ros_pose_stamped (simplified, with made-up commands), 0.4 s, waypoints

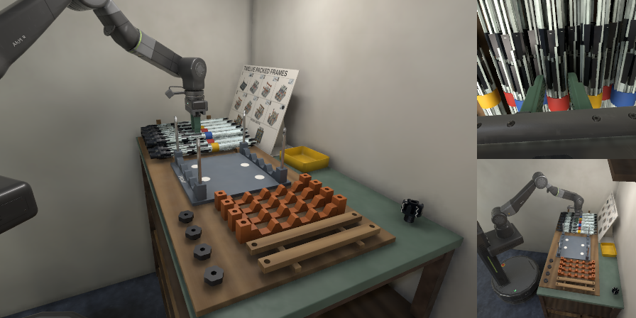R 697 -231 64, 0 0 -100, 70 72 0, 31. Base. Camera -151 -734 343, 87 34 -37, 37 -93 1
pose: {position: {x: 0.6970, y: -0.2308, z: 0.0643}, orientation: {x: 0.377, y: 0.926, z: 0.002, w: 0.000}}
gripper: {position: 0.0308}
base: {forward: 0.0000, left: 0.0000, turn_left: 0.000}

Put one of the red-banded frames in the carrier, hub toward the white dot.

pose: {position: {x: 0.6892, y: -0.2402, z: 0.1625}, orientation: {x: 0.425, y: 0.905, z: 0.002, w: 0.000}}
gripper: {position: 0.0004}
base: {forward: -0.0001, left: 0.0000, turn_left: 0.000}
